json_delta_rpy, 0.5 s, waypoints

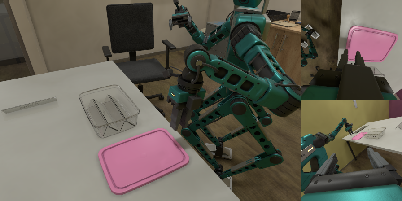R 363 -54 230, -18 97 -15, 97 16 -18, 94. L 229 606 96, 12 12 -98, 69 70 17, 25. Camera 161 1083 498, 26 -79 -55, -95 -31 -1

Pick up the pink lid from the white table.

{"right": {"position": {"x": 0.0, "y": 0.0, "z": -10.0}}, "left": {"position": {"x": 0.0, "y": 0.0, "z": -10.0}}}
